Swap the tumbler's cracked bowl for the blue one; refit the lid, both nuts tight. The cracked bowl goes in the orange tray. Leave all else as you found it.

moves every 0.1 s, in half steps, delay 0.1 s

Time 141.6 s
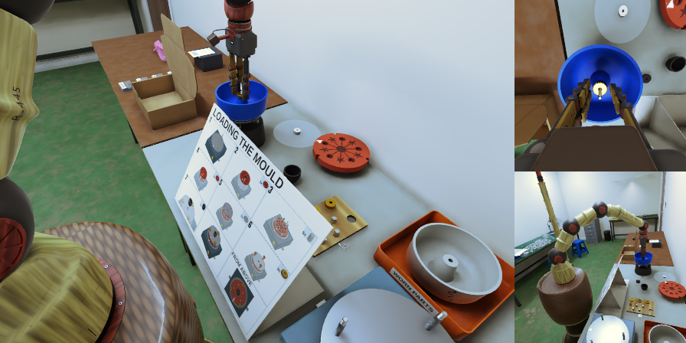C544 R487609456500600500569500428040e460490367

R501496496501384501500
R500496497501382501500
R500496497500382500500
R500496497501384499500
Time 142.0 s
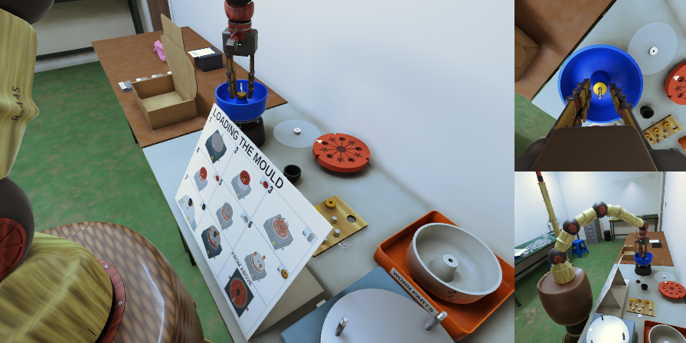C544 R487608456500600500600500503040e460490367

R500496497500384500500
R500496497500384500500
R500496497501382501500
R498496496501382501500
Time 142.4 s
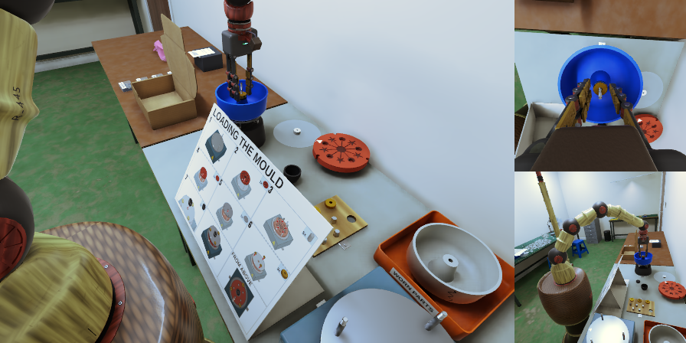C544 R487609457500600500573500568040e460490367

R500496494500384500500
R500496497500384500500
R500496497501384501500
R500496497501384501500
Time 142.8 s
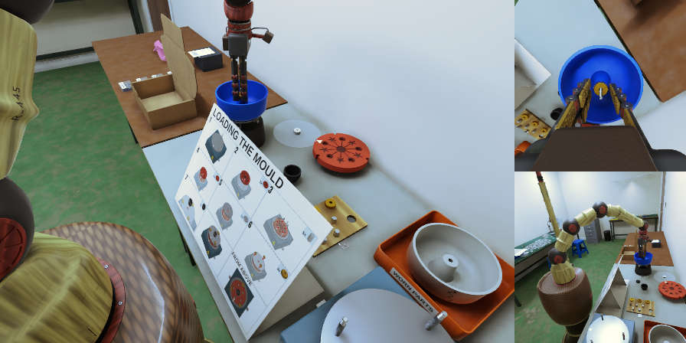C544 R487609456500600500498500600040e460490367

R500496497500384500460
R500496497501382499500
R500496497501390501500
R498496496501430501500
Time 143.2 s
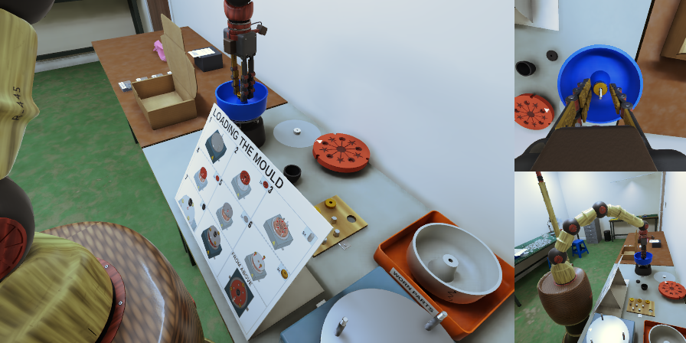C544 R487609456500600500419500559039e460490366

R500494497500472500500
hold
hold
hold
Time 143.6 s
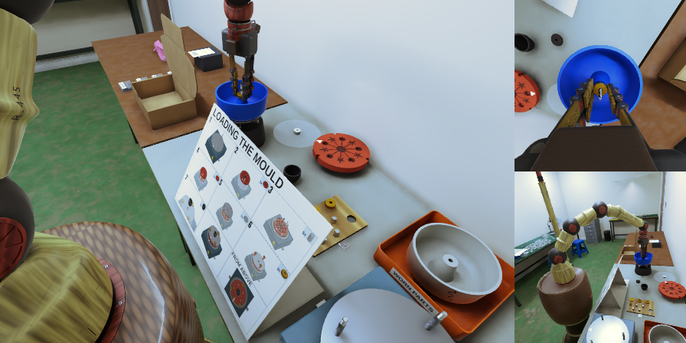C544 R487609456500600500413500549028e460490366

hold
hold
hold
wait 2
R501494496500546500500
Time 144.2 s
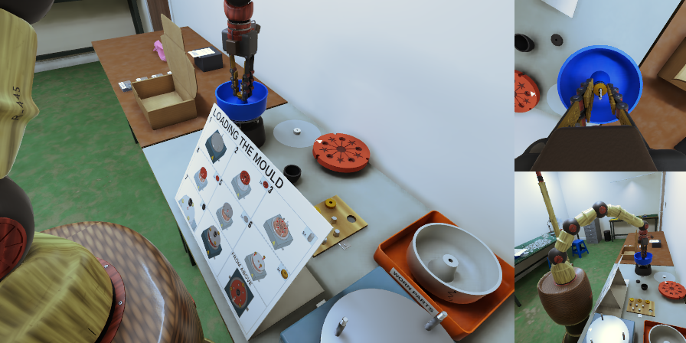C544 R487609456500600500413500549028e460490366

R501494496500594500500
R501494496500616500500
R501494496500618500500
R501494496500618500500
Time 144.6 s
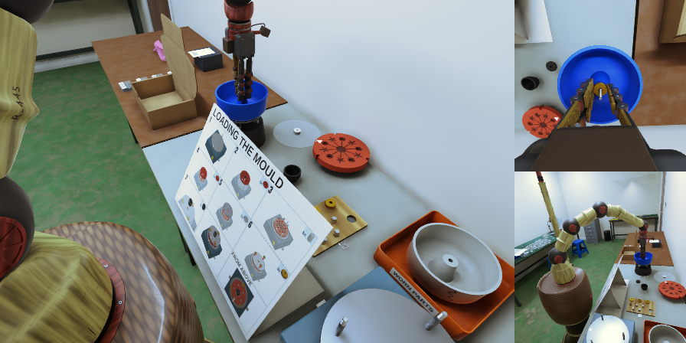C544 R486609457500600500467500594028e460490366

R501494496499618499500
R501494496499618499500
R501494496499618499500
R501494496499618499500
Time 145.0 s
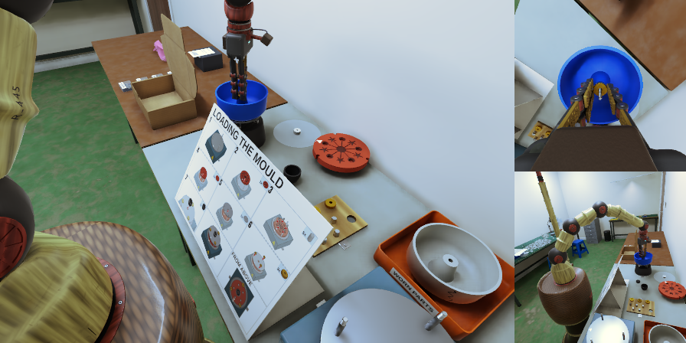C544 R486609457500600500548500588028e460490366

R501494496499618499500
R501494496499620499500
R501494496500620500500
R500494494500618500500
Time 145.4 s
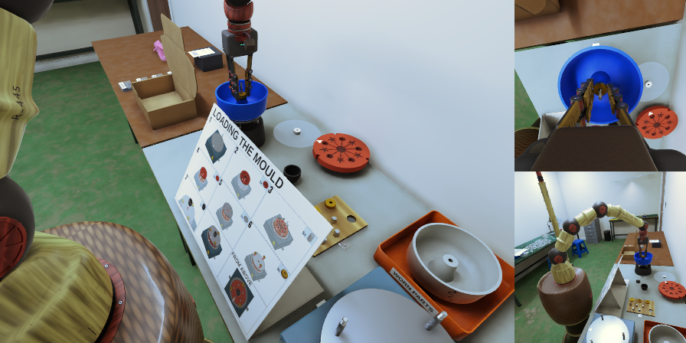C544 R487609457500600500597500522028e460490366

R500494494500618500500
R500494494500618500500
R500494494500618500500
R500494494500618500500
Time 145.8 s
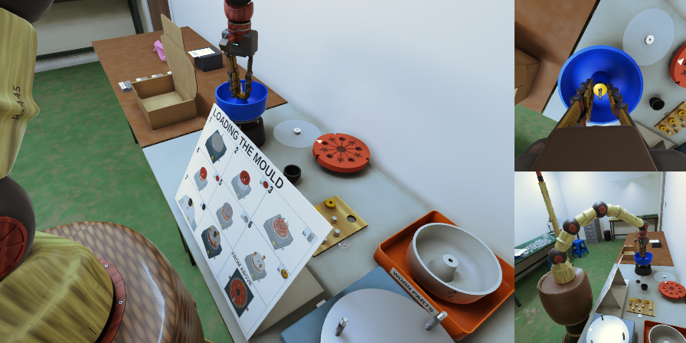C544 R487609457500600500588500452028e460490366

R500494494499618501500
R498494496499618501500
R500496497500620500500
R501496496499620499500
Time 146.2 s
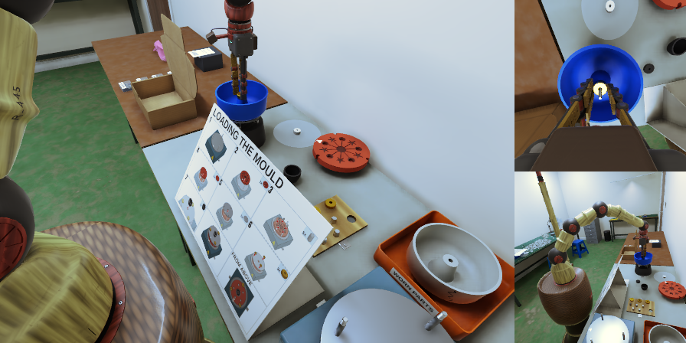C544 R487609457500600500514500401028e460490366

R500496497500618500500
R500496497500606500500
R501496496500592500500
R500496497500578500500
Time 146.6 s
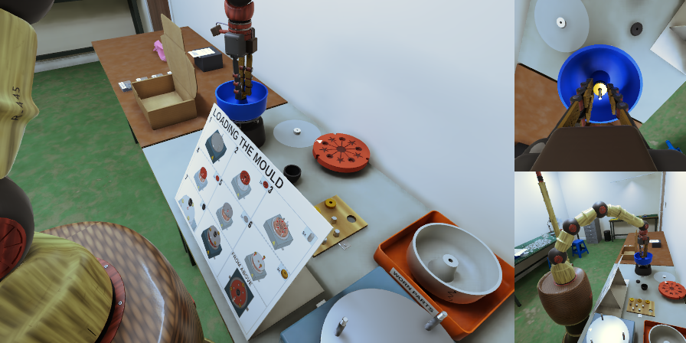C544 R487609456500600500449500414029e461490366

R500496497499562499500
R501496496500538497500
hold
hold
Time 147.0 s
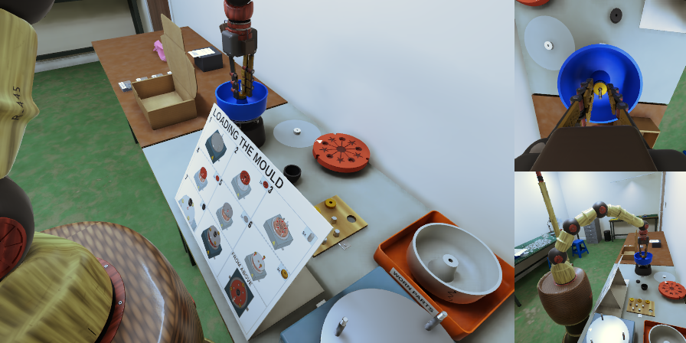C544 R487608457500600500422500438028e460490366

hold
R501498496500522500500
R501496496500542500500
R500496497500534500500
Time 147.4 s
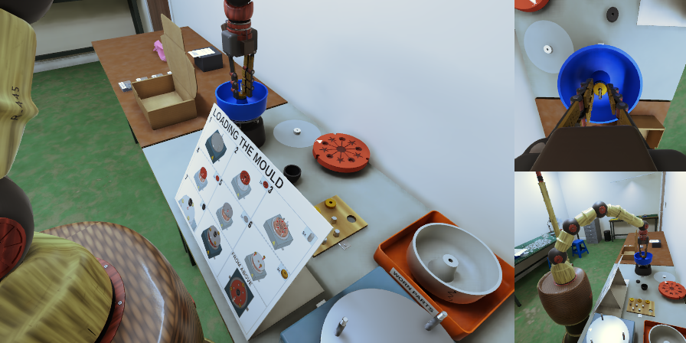C544 R487609456500600500416500446028e460490366

hold
R500496497500504500500
hold
hold
R501496496500502500516
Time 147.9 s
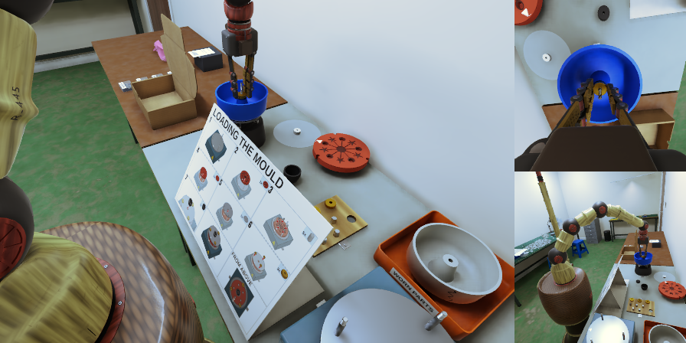C544 R487609456500600500411500454028e460490366

hold
hold
hold
R500496497
hold
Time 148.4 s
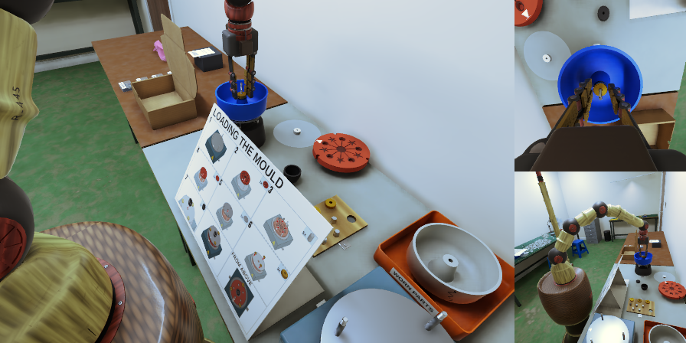C544 R487609456500600500411500455042e461490366

R497494497
R497476497
R500454497
R503430497500496500500
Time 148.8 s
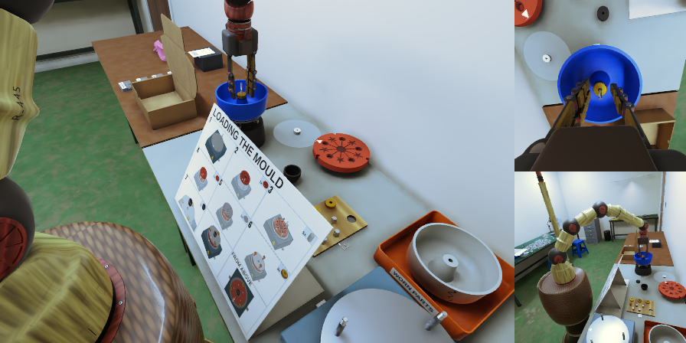C544 R487608456500600500411500455044e460489366

R508422497500494500500
R533432503500492500500
R561454507500490500497
R588484510500488500500
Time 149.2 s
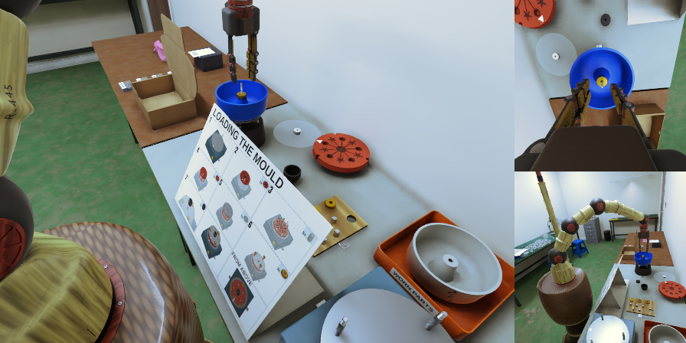C544 R491592457500600500413500451044e462485363

R601500514500488500500
R605506512500490500500
R603506512500490500500
R601510511501488499500
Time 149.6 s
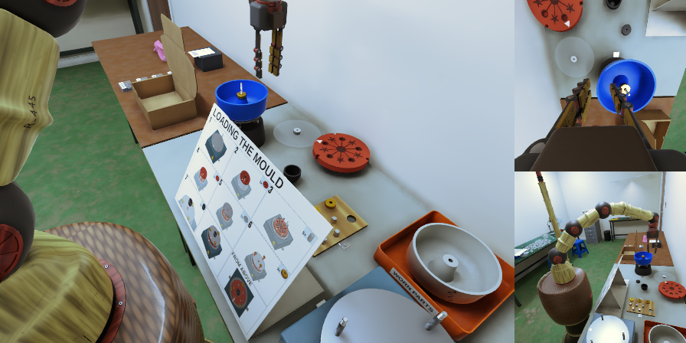C544 R509592460500600499416499445041e471492366

R600520509501488499500
R590540508501488499500
R573562506501490499500
R545586503501490499500
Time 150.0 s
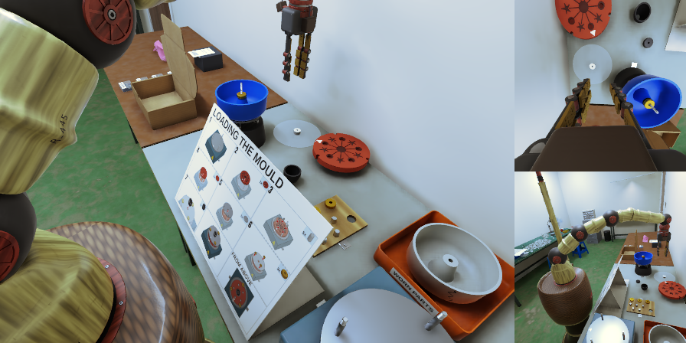C544 R531599463500600499422499437041e484512372

R524596500501488499500
R506602497501488499500
R498600496501490499500
R497594494501492499500
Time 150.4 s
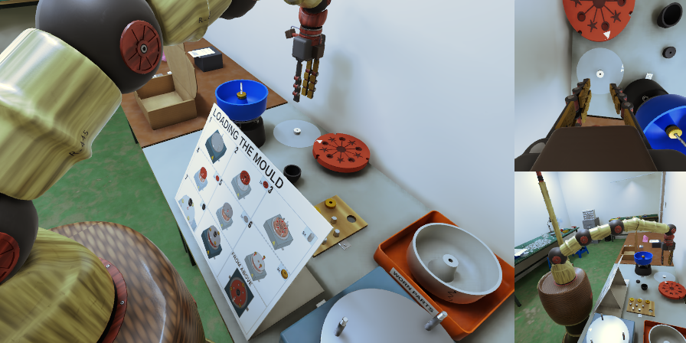C544 R536620464500600499427499431041e487525375

R498582496503492500500
R498562496
R498540496
R498516496
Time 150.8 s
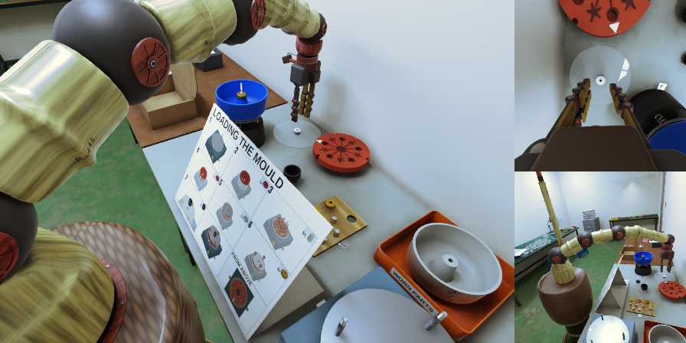C544 R536635464500600500430500428041e488532376

R498502496
Re505524510
hold
hold
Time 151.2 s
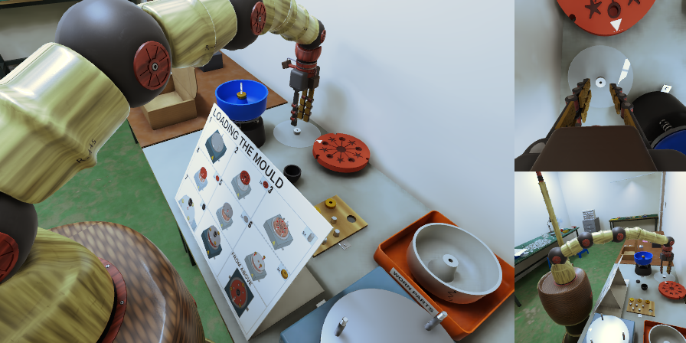C544 R536637464500600500430500428041e488533376

R497512494
R497524494
R497536494
R498534496
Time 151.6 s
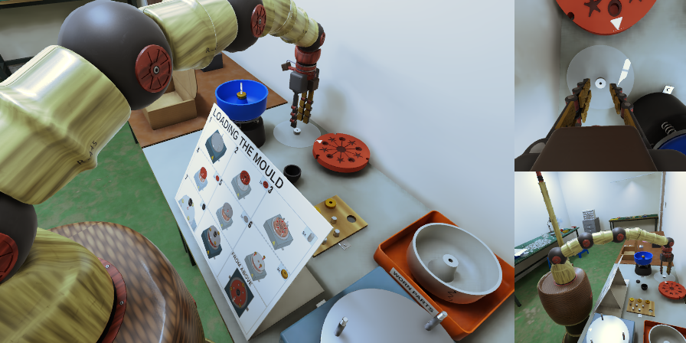C544 R536641464500600500430500428041e488537377

R500530494500500500500
R500520494
R498508496
hold
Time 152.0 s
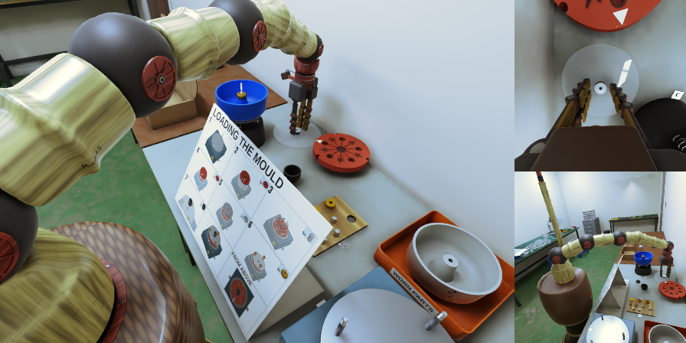C544 R536647464500600500430500428041e489541377

R498494496
R500494494500500500460
hold
R498496496
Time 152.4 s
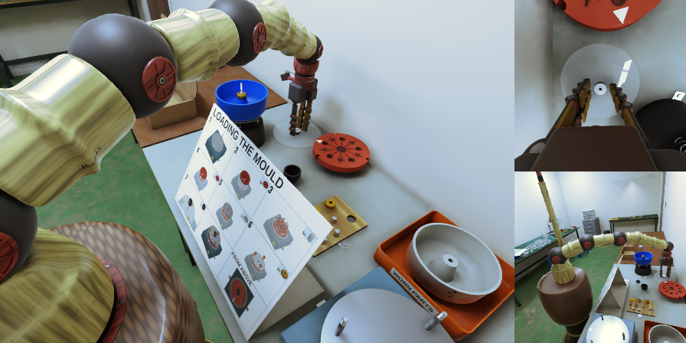C544 R536648464500600500430500428041e489541377

hold
hold
hold
hold
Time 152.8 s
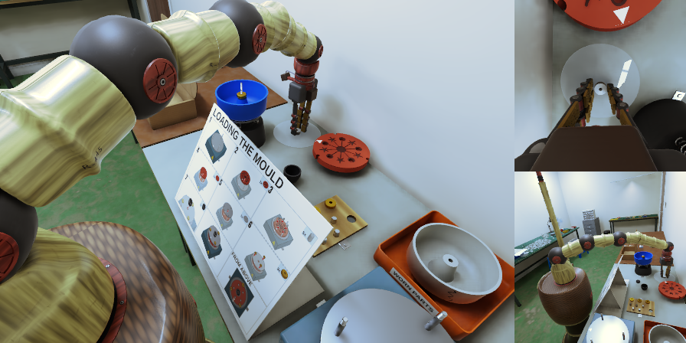C544 R536648464500600500430499428024e489542377

hold
hold
hold
hold
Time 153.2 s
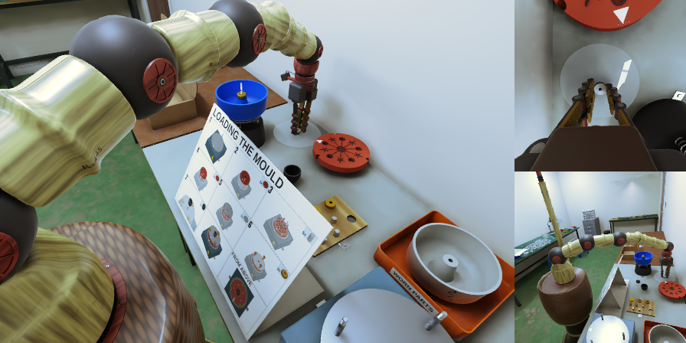C544 R536648464500600500430499428024e489542377

hold
hold
hold
R497496494
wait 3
R497474494
